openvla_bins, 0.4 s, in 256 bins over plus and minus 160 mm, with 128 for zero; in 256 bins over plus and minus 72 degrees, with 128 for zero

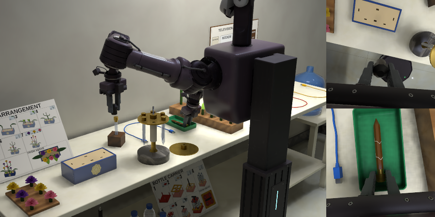R 130 87 2484, -21 81 55, 75 -23 62, 21. L -201 0 1842, 0 94 34, 63 -27 73, 31. Base. Camera 967, 0 -94 -35

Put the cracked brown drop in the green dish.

128 129 128 128 128 128 79 128 128 128 128 128 128 48 128 128 128
